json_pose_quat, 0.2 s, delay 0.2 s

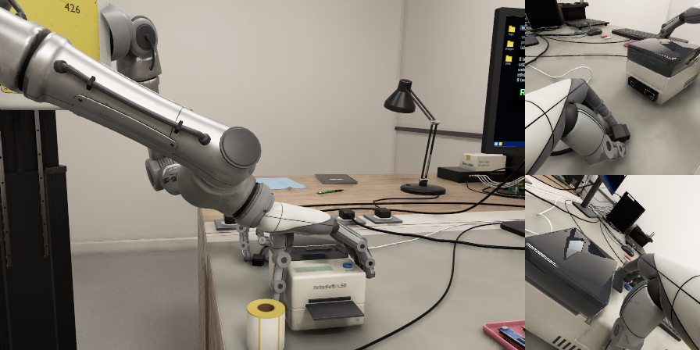R 732 45 812, 25 17 -95, 66 69 30, 104, tips 7 -22 128, 25 120 131, 7 113 134, -12 115 130. L 527 178 769, 23 -47 -85, -90 -44 0, 14, tips 15 -28 135, 17 -70 135, 7 -46 80, -11 -43 71. Camera 979 -478 1063, -56 82 -16, 83 56 1
{"right": {"position": [0.732, 0.045, 0.812], "rotation": [0.085, 0.370, 0.916, 0.128], "gripper": 0.104, "thumb": [0.007, -0.022, 0.128], "index": [0.025, 0.120, 0.131], "middle": [0.007, 0.113, 0.134], "ring": [-0.012, 0.115, 0.130]}, "left": {"position": [0.527, 0.178, 0.769], "rotation": [0.143, 0.817, -0.509, 0.230], "gripper": 0.014, "thumb": [0.015, -0.028, 0.135], "index": [0.017, -0.070, 0.135], "middle": [0.007, -0.046, 0.080], "ring": [-0.011, -0.043, 0.071]}}

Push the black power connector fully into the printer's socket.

{"right": {"position": [0.732, 0.044, 0.811], "rotation": [0.084, 0.371, 0.916, 0.126], "gripper": 0.098, "thumb": [0.010, 0.036, 0.134], "index": [0.023, 0.086, 0.138], "middle": [0.007, 0.101, 0.135], "ring": [-0.011, 0.108, 0.131]}, "left": {"position": [0.527, 0.179, 0.768], "rotation": [0.141, 0.817, -0.510, 0.230], "gripper": 0.000, "thumb": [0.016, -0.038, 0.133], "index": [0.018, -0.063, 0.134], "middle": [0.006, -0.047, 0.081]}}
